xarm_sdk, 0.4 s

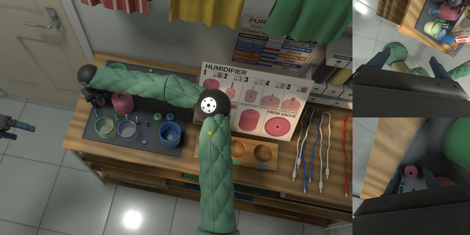R 808 162 37, 0 0 -100, 49 -87 0, 57. L 606 404 217, 0 -57 -82, 0 -82 57, 104. Base. Camera 147 -117 1330, 39 -3 -92, -8 -100 0
right.set_servo_cartesian([808.2, 162.1, 36.6, 180.0, 0.1, 29.4])
right.set_gripper_position(442)
left.set_servo_cartesian([605.9, 404.3, 216.8, 145.0, 0.0, -0.2])
left.set_gripper_position(801)
base.move(0.0, 0.0, 0.0)

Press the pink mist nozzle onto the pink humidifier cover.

right.set_servo_cartesian([808.0, 162.1, 29.3, 180.0, 0.2, 29.5])
right.set_gripper_position(431)
left.set_servo_cartesian([605.7, 404.2, 217.0, 145.0, 0.0, -0.2])
base.move(0.0, -0.1, 0.0)
